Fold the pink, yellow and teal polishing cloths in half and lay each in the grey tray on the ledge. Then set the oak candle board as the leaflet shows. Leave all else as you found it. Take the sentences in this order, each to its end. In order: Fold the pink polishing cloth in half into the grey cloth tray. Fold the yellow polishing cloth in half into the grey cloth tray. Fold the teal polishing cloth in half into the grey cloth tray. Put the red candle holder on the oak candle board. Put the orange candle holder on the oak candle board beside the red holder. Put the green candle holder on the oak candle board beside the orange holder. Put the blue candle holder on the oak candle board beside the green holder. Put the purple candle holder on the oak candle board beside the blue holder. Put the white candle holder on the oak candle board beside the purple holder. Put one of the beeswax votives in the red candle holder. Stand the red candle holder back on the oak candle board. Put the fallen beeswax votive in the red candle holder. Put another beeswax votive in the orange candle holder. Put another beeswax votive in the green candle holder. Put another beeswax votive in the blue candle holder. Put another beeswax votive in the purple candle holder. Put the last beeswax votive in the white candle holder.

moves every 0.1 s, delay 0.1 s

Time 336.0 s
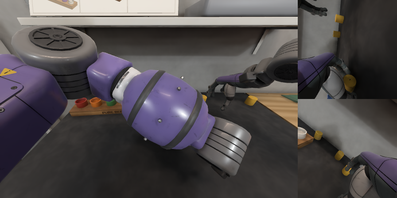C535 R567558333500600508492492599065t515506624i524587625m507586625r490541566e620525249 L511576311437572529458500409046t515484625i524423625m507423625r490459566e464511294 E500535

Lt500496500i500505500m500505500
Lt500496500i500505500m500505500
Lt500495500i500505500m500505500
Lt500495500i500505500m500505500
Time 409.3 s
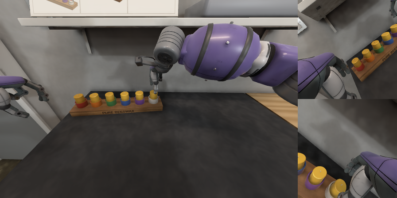C535 R505553354499599511490489599052t515513624i524580625m507580625r490540566e576516291 L405549313502598520491520403052t515487624i524420625m506420626r490460566e373532215 E500535

R515498487501501500500t500489500i500511500m500511500e517496492 Lt500511500i500489500m500489500
R525497480t500484500i500516500m500516500e528496486 Lt500516500i500484500m500484500
R532497475502502500500t500484500i500517500m500517500e533497481 Lt501516500i500483500m500483500
R535497474502502500500t500484498i500516499m500516500 Lt501516498m500484499
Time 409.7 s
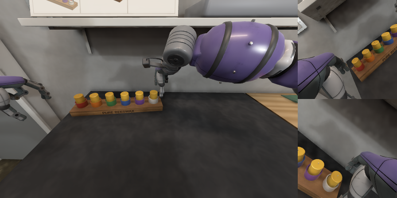C535 R512553348499599513491487599078t515500625i524593626m507593625r490540566e583515288 L405549313502598520491521403078t515499625i524407625m507407626r490460566e373532215 E500535

R536498474501502500500
R538497476501501500500 Li500495499m500495500
R538498479501501500500
R540498482
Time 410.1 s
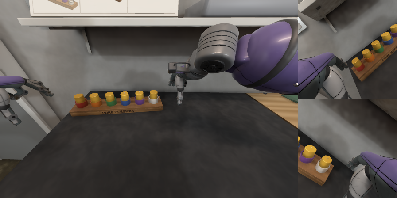C535 R528551338499599516494484598096t515488623i524606624m507606625r490540566e598516277 L405549313502598520491521403096t515512623i524395625m507394625r490460566e372532215 E500535

R541499483500501500500
R542499485500502500500
R541499485
R541499485501501499500
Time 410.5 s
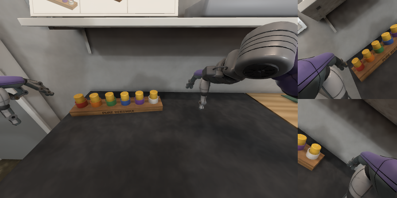C535 R545551331499599517496483598096t515487623i524606624m507606625r490540566e611519263 L405549313502598520491521403096t515512623i524394624m507394626r490460566e372532215 E500535

R541499485501501499500
R542499485501501500500
R541499485500502500500
R541499485500502500500
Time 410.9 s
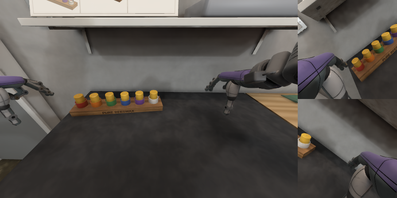C535 R565550323500598519498481598096t515487623i524606624m507606625r490540566e622525242 L405549313502598520491521403096t515512623i524394624m507394626r490460566e372532215 E500535

R540498485501501500500
R542498485501501500500
R541499485
R538499486500501500500
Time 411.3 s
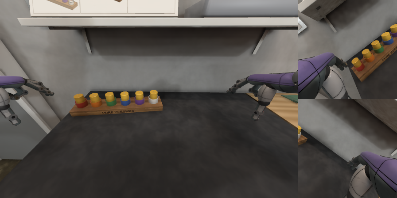C535 R580550318500598520499480598096t515487623i524606624m507606625r490540566e625528229 L405549313502598520491521403096t515512623i524394624m507394626r490460566e372532215 E500535

R534499488501502500500
R525500491e500508481
R517500494
R509500497
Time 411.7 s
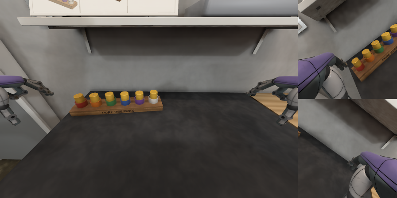C535 R593549313500598521500479598096t515487623i524606624m507606625r490540566e625530216 L405548313502598520491520403096t515512623i524394624m507394626r490460566e372531215 E500535

hold
hold
hold
R500500500
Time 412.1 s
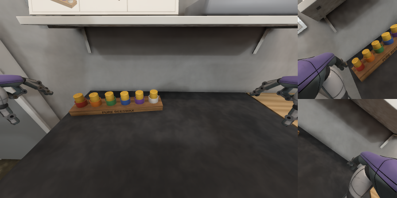C535 R595548312500598521501479598096t515487623i524606624m507606625r490540566e625531214 L405548313502598520491521403096t515512623i524394624m507394626r490460566e373532216 E500535

hold
hold
hold
hold
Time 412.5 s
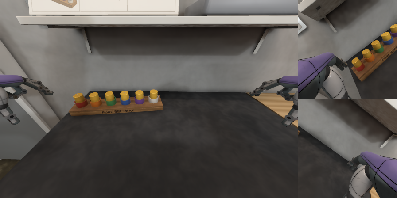C535 R595548312500598520500480598096t515487623i524606624m507606625r490540566e625531214 L405548313502598520491520403096t515512623i524394624m507394626r490460566e373532215 E500535

done
